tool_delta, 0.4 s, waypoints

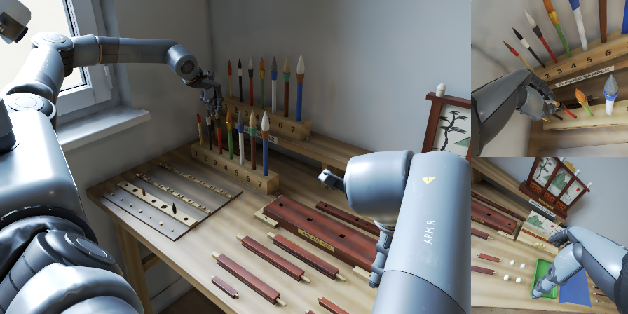R 238 448 439, 0 100 0, 87 0 50, 96, tips 17 -13 122, 29 106 123, 6 107 125, -18 107 121. L -93 496 1192, 8 100 -3, -43 1 -90, 3, tips 16 -38 123, 25 -60 124, 6 -56 124, -14 -43 57. Base. Camera 711, -2 49 87, 100 5 0

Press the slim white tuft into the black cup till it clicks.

R499501501500500500500t500500500 L511500503500464501497t502487495i499508497m500505498r500500500 B500500500
